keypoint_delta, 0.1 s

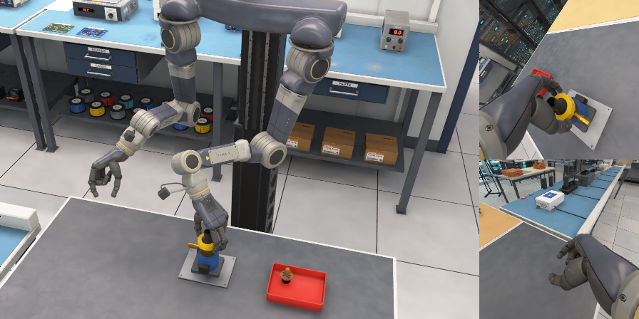R -363 977 1132, 1 82 -57, -100 0 -2, 22, tips 15 21 124, 16 72 125, 6 43 74, -10 40 66, -21 39 60. L -51 1046 1015, -1 100 -1, -69 0 72, 64, tips 15 -7 124, 24 -86 125, 7 -86 125, -10 -40 66, -22 -39 60. Base. Camera 1167, 2 60 80, 100 -4 0

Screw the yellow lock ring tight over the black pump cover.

R500500500505500500496500500t500500500i500499500m500500500r500500499l500500500 L498500501486500465519499534t500498500i500500500m500500500r500500500l500500499 B500500500
